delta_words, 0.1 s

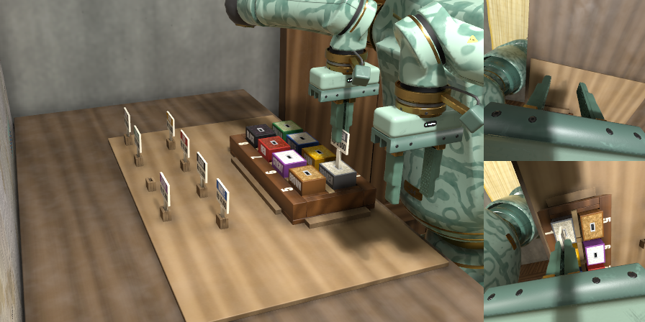R 170 398 964, -1 100 0, -94 -1 -35, 3. L 228 382 720, 0 100 -1, -94 0 -34, 45. Base. Camera 541, 0 42 91, 100 1 0

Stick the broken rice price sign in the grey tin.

R right 1 down 15 tipaway 0 close 3 L right 0 B500500500
